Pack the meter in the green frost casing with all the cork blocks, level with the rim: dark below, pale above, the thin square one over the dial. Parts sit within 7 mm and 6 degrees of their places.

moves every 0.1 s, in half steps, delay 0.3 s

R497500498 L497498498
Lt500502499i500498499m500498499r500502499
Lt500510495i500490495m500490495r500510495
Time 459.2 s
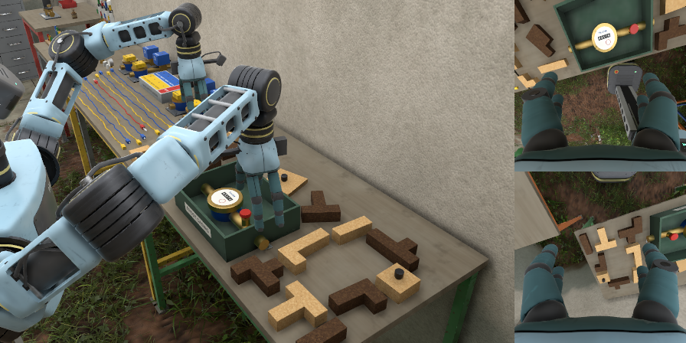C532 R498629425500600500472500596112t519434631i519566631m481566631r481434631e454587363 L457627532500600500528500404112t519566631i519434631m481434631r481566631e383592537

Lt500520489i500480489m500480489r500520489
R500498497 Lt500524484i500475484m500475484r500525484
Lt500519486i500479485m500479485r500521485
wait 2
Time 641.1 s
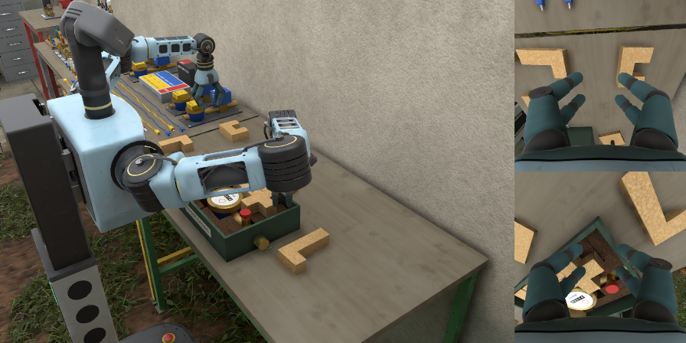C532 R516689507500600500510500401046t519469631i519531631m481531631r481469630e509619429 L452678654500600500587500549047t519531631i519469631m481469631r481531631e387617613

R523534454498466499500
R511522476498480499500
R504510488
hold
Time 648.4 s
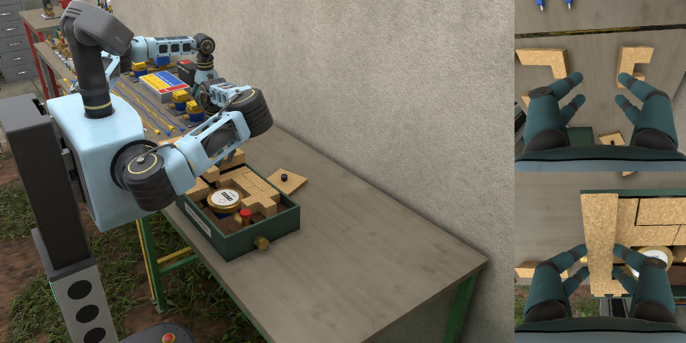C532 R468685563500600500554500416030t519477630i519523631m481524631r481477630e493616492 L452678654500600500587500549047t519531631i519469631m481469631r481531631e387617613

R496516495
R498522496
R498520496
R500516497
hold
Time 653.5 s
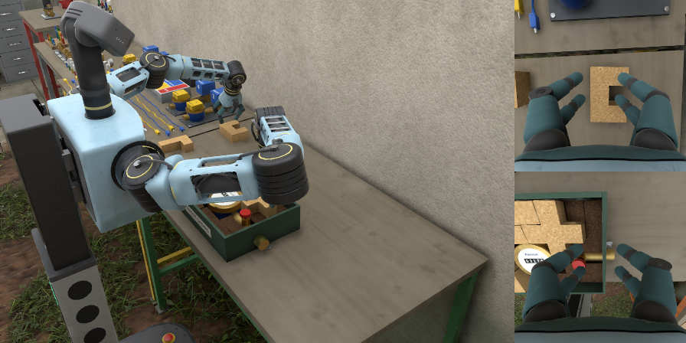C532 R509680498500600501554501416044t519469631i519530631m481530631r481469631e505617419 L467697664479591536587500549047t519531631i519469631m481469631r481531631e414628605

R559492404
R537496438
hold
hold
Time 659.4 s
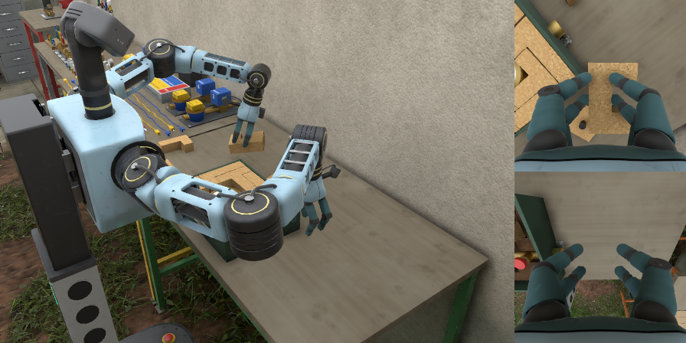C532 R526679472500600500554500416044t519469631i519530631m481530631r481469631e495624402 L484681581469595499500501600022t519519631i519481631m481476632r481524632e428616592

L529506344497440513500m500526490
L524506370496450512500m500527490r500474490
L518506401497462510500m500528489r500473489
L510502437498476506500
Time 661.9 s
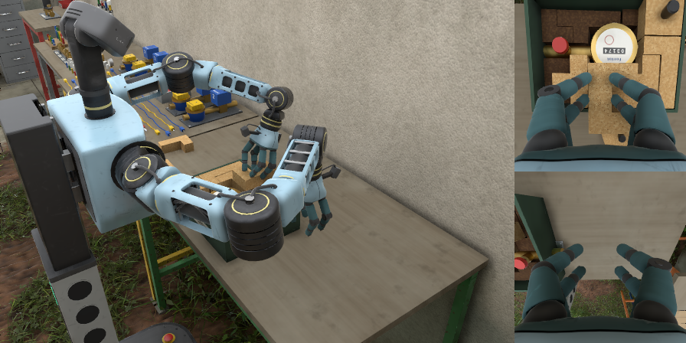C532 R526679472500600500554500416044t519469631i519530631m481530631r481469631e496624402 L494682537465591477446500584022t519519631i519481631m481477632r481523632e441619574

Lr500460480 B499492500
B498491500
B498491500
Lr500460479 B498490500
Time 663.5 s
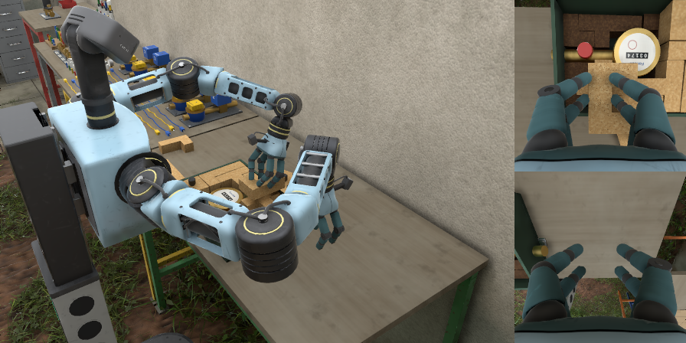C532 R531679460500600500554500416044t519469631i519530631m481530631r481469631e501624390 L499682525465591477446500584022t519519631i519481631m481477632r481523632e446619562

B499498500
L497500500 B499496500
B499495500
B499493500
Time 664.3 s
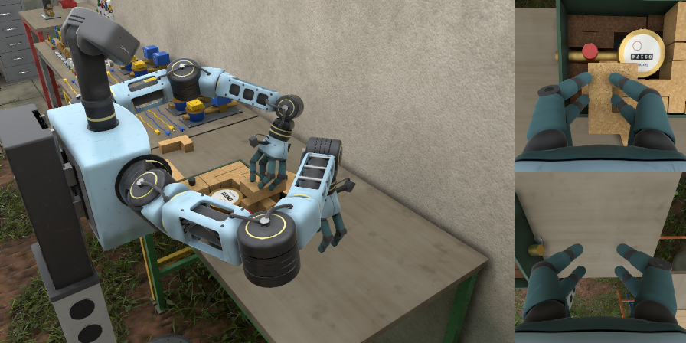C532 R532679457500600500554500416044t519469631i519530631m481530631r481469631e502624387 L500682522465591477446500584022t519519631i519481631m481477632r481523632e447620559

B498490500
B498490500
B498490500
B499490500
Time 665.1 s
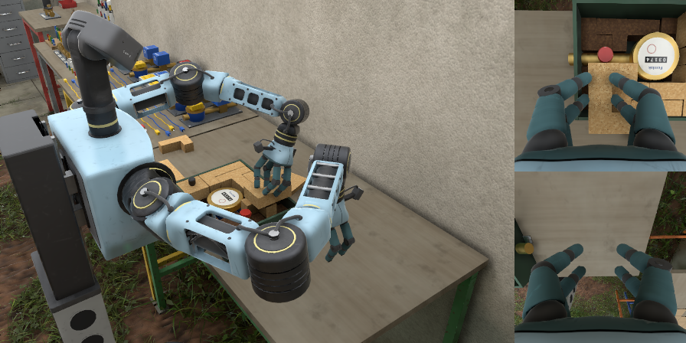C532 R535678449500600500554500416044t519469631i519530631m481530631r481469631e505624378 L503682514465591477446500584022t519519631i519481631m481477632r481523632e451620550

B499497500
hold
B500498500
L497498500 B500496500
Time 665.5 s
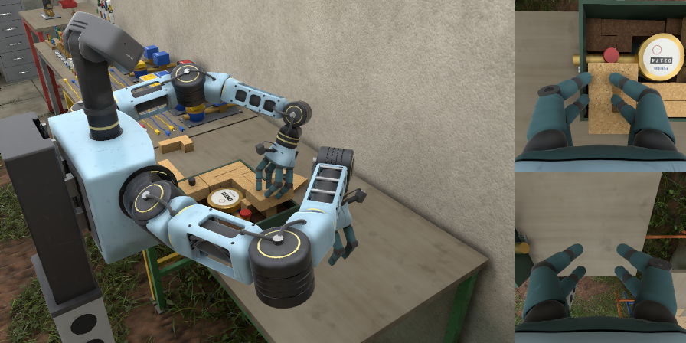C532 R536679447500600500554500416044t519469631i519530631m481530631r481469631e506624376 L504682512465591477446500584022t519519631i519481631m481477632r481523632e452619548

B499493500
B498492500
B498492500
B499494500
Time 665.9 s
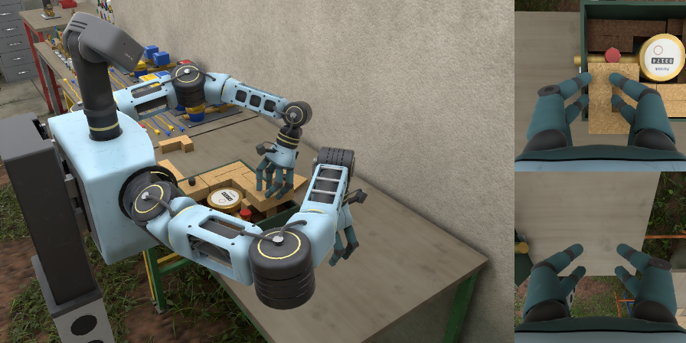C532 R537678446500600500554500416044t519469631i519530631m481530631r481469631e506624375 L505682511465591477445500584022t519519631i519481631m481477632r481523632e452620547

hold
hold
hold
hold
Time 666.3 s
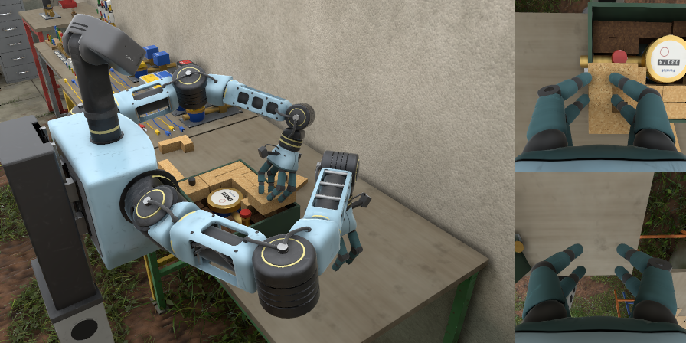C532 R538679442500600500554500416044t519469631i519530631m481530631r481469631e507624373 L506682507465591477446500584022t519519631i519481631m481477632r481523632e453619545

hold
hold
hold
hold
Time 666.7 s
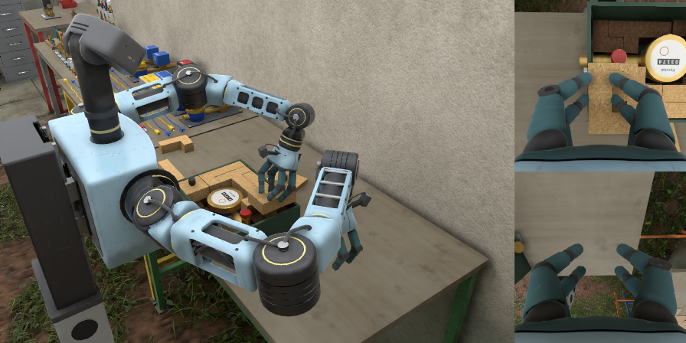C532 R538679443500600500554500416044t519469631i519530631m481530631r481469631e507624373 L506682508465591477446500584022t519519631i519481631m481477632r481523632e453619545

L493502502
L493508502
L493518502
L494528501
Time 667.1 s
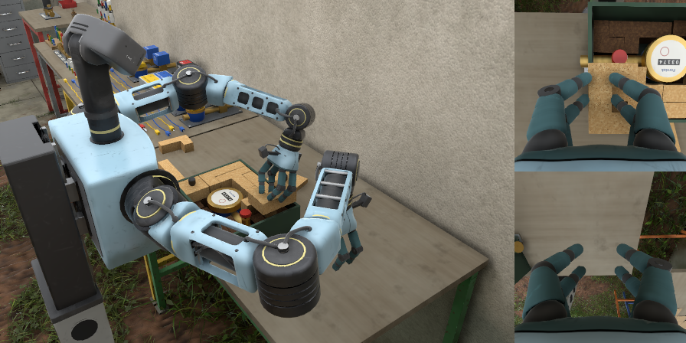C532 R538679443500600500554500416044t519469631i519530631m481530631r481469631e507624373 L506682508465591477446500584022t519519631i519481631m481477632r481523632e453619545

L494528501
L496522499
hold
L497504500
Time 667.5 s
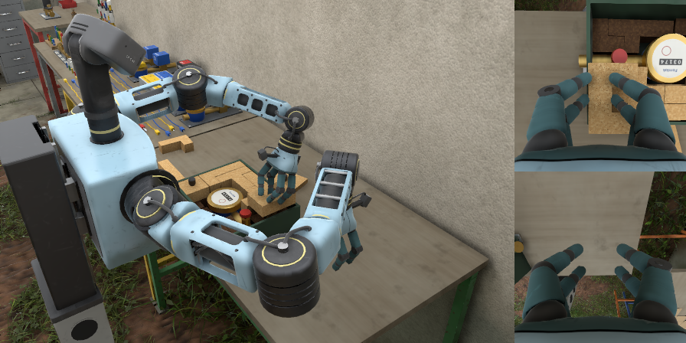C532 R538679443500600500554500416044t519469631i519530631m481530631r481469631e507624373 L505684508465591477445500584022t519519631i519481631m481477632r481523632e453621545

hold
hold
hold
L498514503498500499500
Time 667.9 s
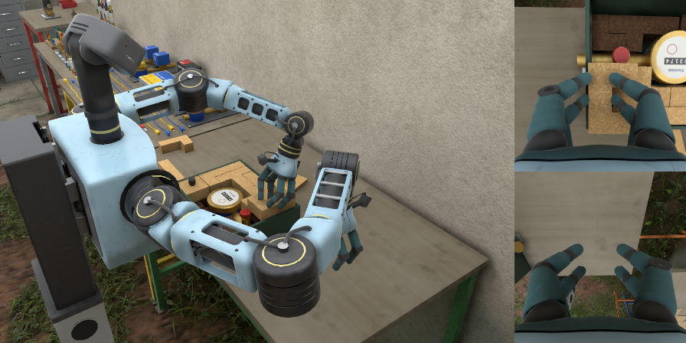C532 R538679443500600500554500416044t519469631i519530631m481530631r481469631e507624373 L505687508465591477446500584022t519519631i519481631m481477632r481523632e453622545

L498530503
L498530503
hold
hold
hold
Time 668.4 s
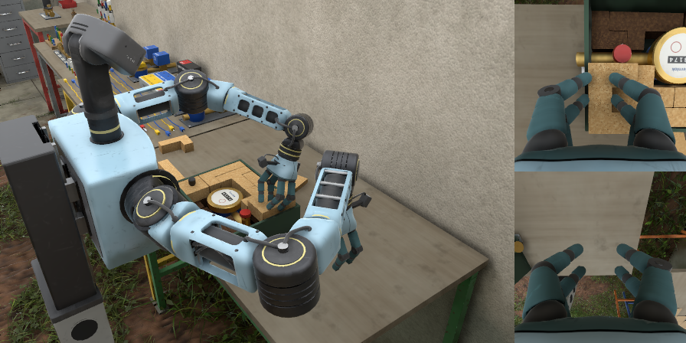C532 R538679443500600500554500416044t519469631i519530631m481530631r481469631e507624373 L505691508465591477446501584022t519519631i519481631m481477632r481523632e454624545

hold
Lt500510500i500491500m500521492r500479492
Lt500512500i500488500m500486499r500514499
hold
Lm500485500r500515500
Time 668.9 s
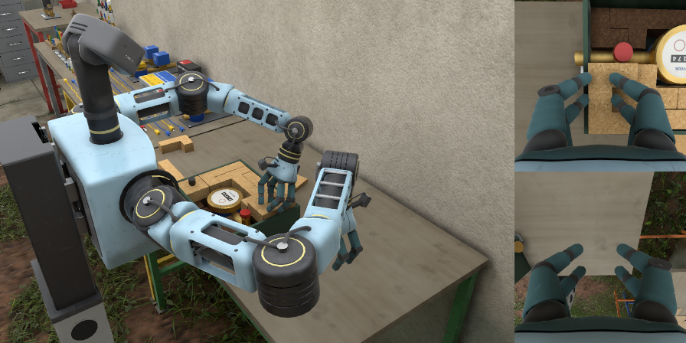C532 R538679443500600500554500416044t519469631i519530631m481530631r481469631e507624373 L505691508465591477445500584022t519519631i519481631m481477632r481523632e454624545

Lm500492500r500518500
Lm500501501r500514501
Lm500506500r500507501
Lr500496503
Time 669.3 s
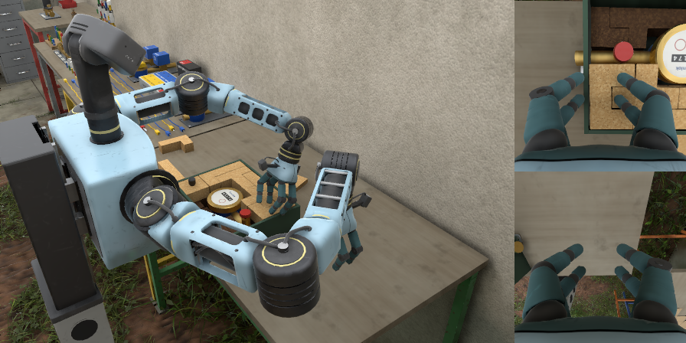C532 R538679443500600500554500416044t519469631i519530631m481530631r481469631e507624373 L506691508465591477446500584045t519531631i519469631m481464631r481533631e454624545

Lm500504500
hold
Lr500496501
hold
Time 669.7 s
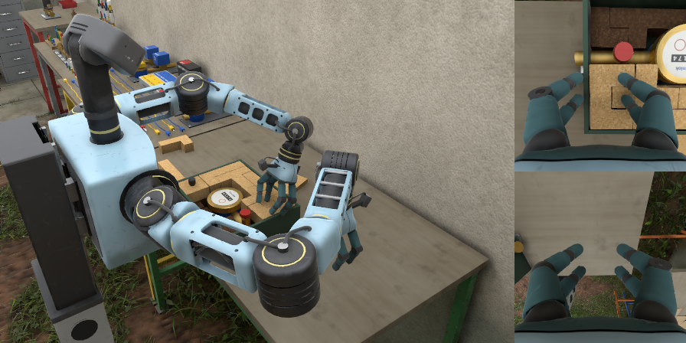C532 R538679443500600500554500416044t519469631i519530631m481530631r481469631e507624373 L505691508465591477446500584046t519531631i519469631m481468632r481540632e454624545

hold
L497470498t500499500i500501500m500501499r500496497
L496442499
L497440500r500493498
Lt500497500i500505499m500504499r500498499
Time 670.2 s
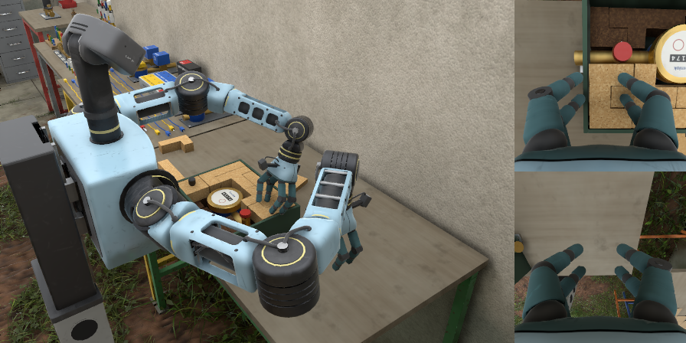C532 R538679443500600500554500416044t519469631i519530631m481530631r481469631e507624373 L505691509465591478445500584046t519531631i519469631m481469632r481539633e454624545

L496486499t500494499i500510498m500509498r500494499
Lt500501500i500499500m500499500r500497500
Lt500502500m500497501
hold
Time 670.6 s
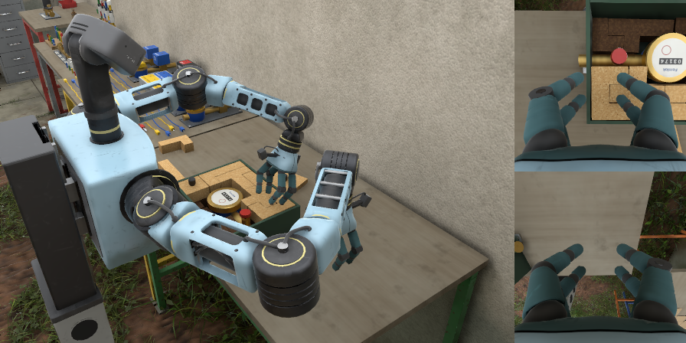C532 R538679443500600500554500416044t519469631i519530631m481530631r481469631e507624373 L505683508465591477445501584042t519529631i519471631m481471631r481533631e453620546

L483500512495510496500t500511501i500487501m500487501r500510501
L459500534490526493500t500521500i500479500m500479500r500520500
L430500562481546488500t500519500i500481500
L405500588475564483500
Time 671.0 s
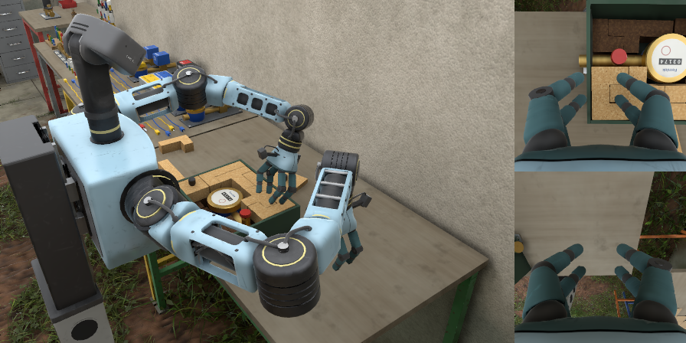C532 R538679443500600500554500416044t519469631i519530631m481530631r481469631e507624373 L505683509465591477446501584047t519532631i519469631m481469631r481532631e453620546

L388502600471576482500
L380502607469582481500
L377502607469582481500
L377502607467582480500m500499500
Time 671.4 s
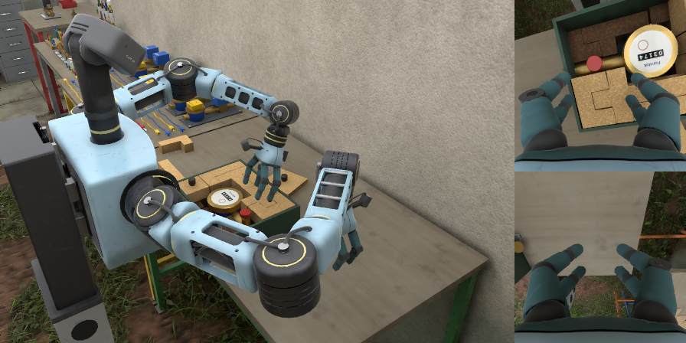C532 R538679443500600500554500416044t519469631i519530631m481530631r481469631e507624373 L492683521466591476476516596083t519550631i519451631m481451631r481549631e441618562

L376502609467584480500
L376504609469584481500
L378504610470584480500e365514545
L377504607470584480500
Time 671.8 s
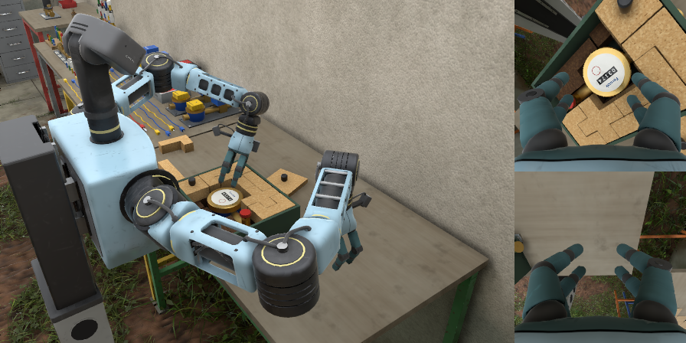C532 R538679443500600500554500416044t519469631i519530631m481530631r481469631e507624373 L472684538466591476524533591084t519550631i519450631m481450631r481550631e420620578

L377504607469584481500
L377508607469584481500
L379514609469584481500
L379518609470582480500
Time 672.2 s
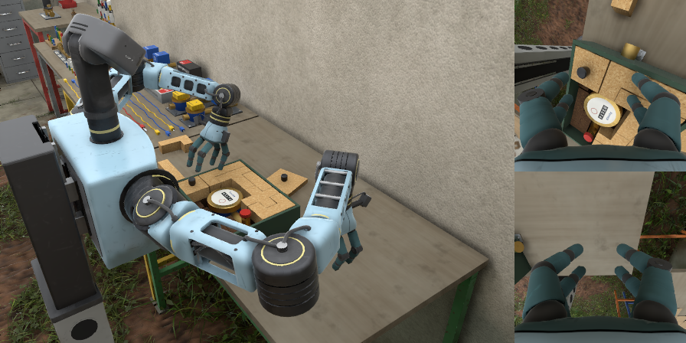C532 R538679443500600500554500416044t519469631i519530631m481530631r481469631e507624373 L452685556466591476566541563084t519550631i519450631m481450631r481550631e397623585

L379520609472582481500
L377522607472582481500
L377524607471584482500
L377524607469584481500
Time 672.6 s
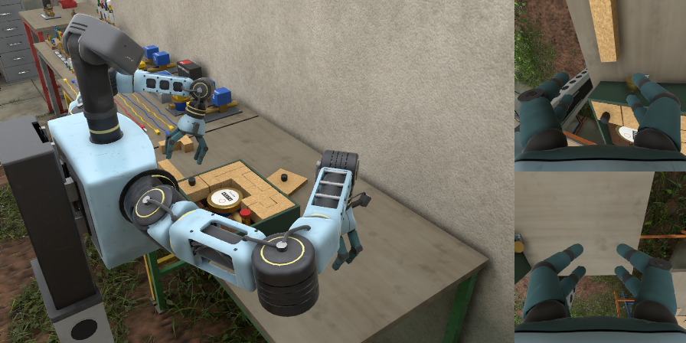C532 R538678443500600500554500416044t519469631i519530631m481530631r481469631e507624373 L435687572466591476589539524084t519550631i519450631m481450631r481550631e380627584

L377524607470584480500
L377522607470582480500
L378522606472582481500
L380522604472580481500
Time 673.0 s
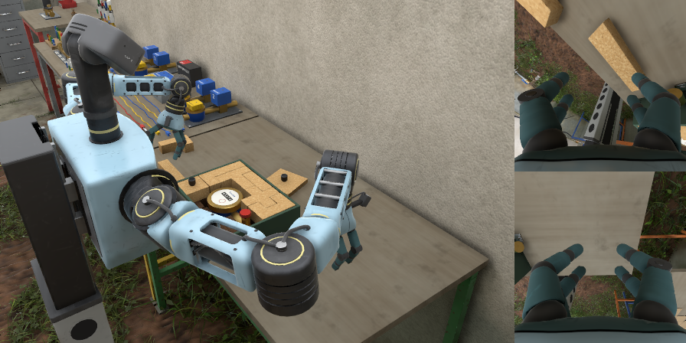C532 R538678443500600500554500416044t519469631i519530631m481530631r481469631e507624373 L416691590466591476592528474084t519550631i519450631m481450631r481550631e364631579

L394520592475572483500
L417514572481556488500
L443510547488540493500
L466504527494524495500
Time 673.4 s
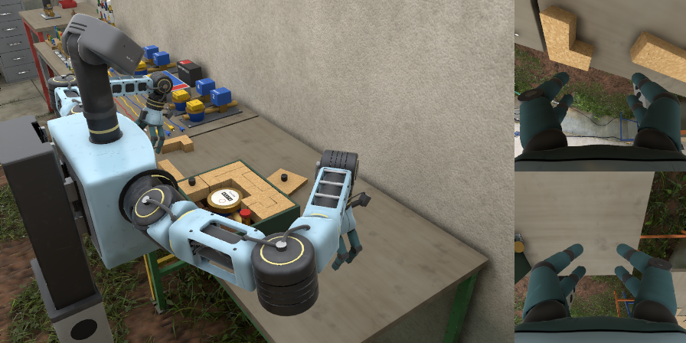C532 R538678443500600500554500416044t519469631i519530631m481530631r481469631e507624373 L394695609466591475569507428084t519550631i519450631m481450631r481550631e354633574

L482502514
L491500505
L496500502500502500500
hold
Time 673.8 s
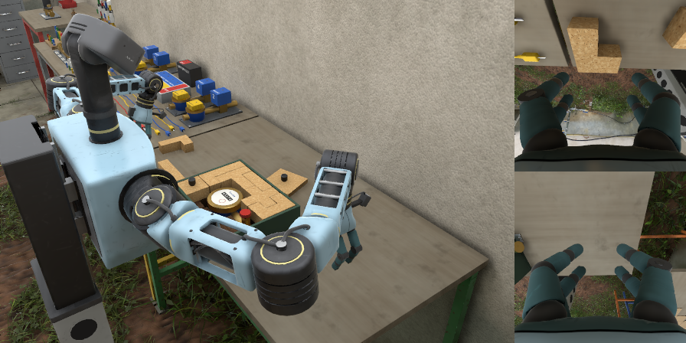C532 R538678443500600500554500416044t519469631i519530631m481530631r481469631e508624373 L387696615465591476556500417084t519550631i519450631m481450631r481550631e354633574

hold
hold
hold
L500498497
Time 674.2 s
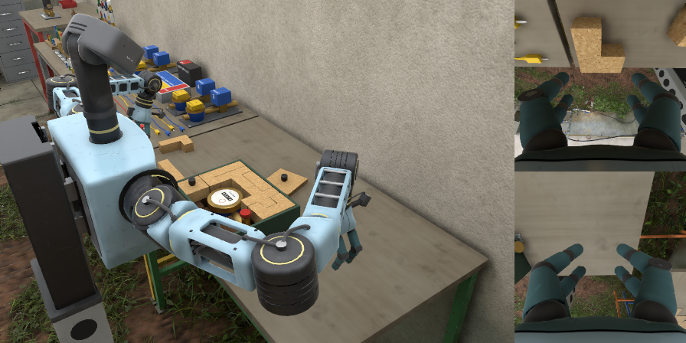C532 R538678443500600500554500416044t519469631i519530631m481530631r481469631e508624373 L386697616465591476555499416084t519550631i519450631m481450631r481550631e354633574

L501498496
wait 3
L500522497
L501544496502500501500
L501556496
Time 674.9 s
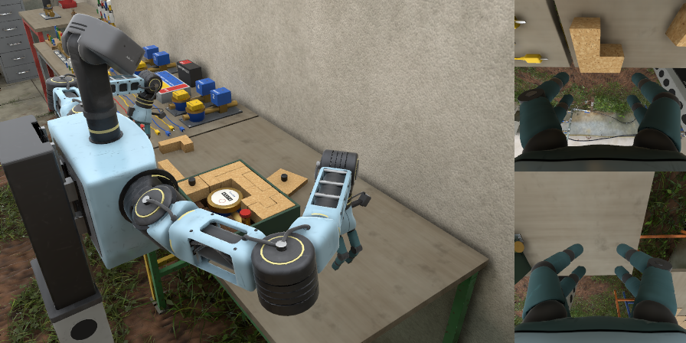C532 R538678443500600500554500416044t519469631i519530631m481530631r481469631e508624373 L386696616465591476555499416084t519550631i519450631m481450631r481550631e354633574

L500550497
L498532499
L497516498
hold
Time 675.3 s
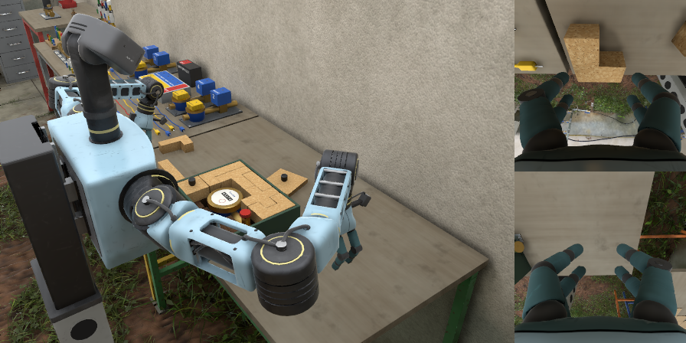C532 R538678443500600500554500416044t519469631i519530631m481530631r481469631e508624373 L387703615464590477555500416084t519550631i519450631m481450631r481550631e355633575

hold
hold
hold
Lt500488500i500512500m500512500r500488500
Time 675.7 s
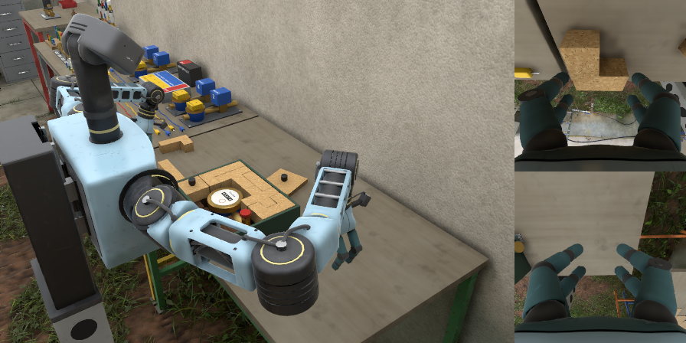C532 R538678443500600500554500416044t519469631i519530631m481530631r481469631e508624373 L386706615464590477555500416084t519550631i519450631m481450631r481550631e356634575

Lt500491501i500514501m500514501r500486501
Lt500496500i500504500m500504500r500496500
Li500499500m500504500r500496500
Lt500486499i500520499m500518498r500482498
Lt500471495i500541490m500540489r500460489
Lt500461490i500556479m500551478r500449478
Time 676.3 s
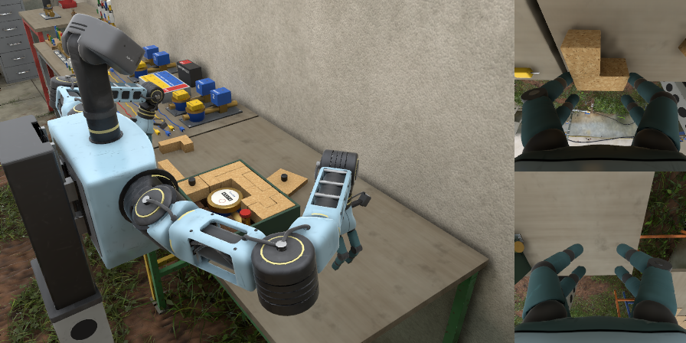C532 R538678443500600500554500416044t519469631i519530631m481530631r481469631e508624373 L386706615464591477555500416072t519544631i519456631m481460632r481540632e356634575

Lt500468493i500549484m500532486r500468486
Lt500476496i500540490m500502500r500498500
Lt500483498i500529495m500488506r500512506
Lt500490500i500519498m500480507r500520507
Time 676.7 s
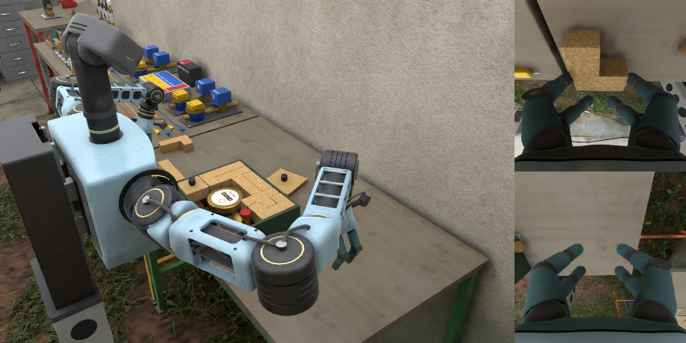C532 R538678443500600500554500416044t519469631i519530631m481530631r481469631e508624373 L386706615464591477555500416068t519541631i519457631m481495623r481505623e356634575

Lt500493500i500514499m500478506r500522506
Lt500496501i500510500m500481504r500519504
Lt500496501i500507500m500486502r500514502
L501492498t500498500i500505500m500489501r500511501
